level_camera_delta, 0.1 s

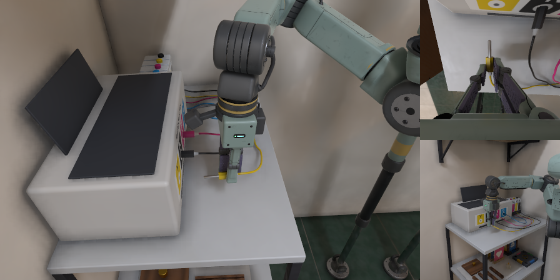R 21 400 390, -7 100 0, -7 -1 100, 14. Camera 479, -3 63 77, 100 5 0

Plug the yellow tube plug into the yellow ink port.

R491503503500507500486
